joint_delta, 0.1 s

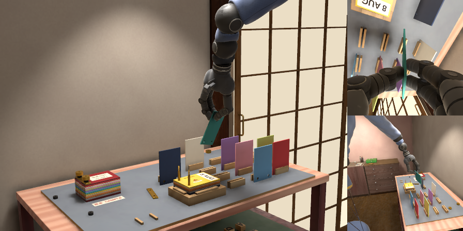R joints 6 135 -26 123 -54 3 151, 487 -770 265, 16 -40 -90, 82 -45 34, 0, tips 0 -12 176, 15 8 177, -15 9 177. Torso joints 618. Base. Camera 377 673 552, 17 -97 -20, -99 -17 -2

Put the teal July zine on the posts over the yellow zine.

R584478437545556428457500t500521489i500483492m500484492 B500500500
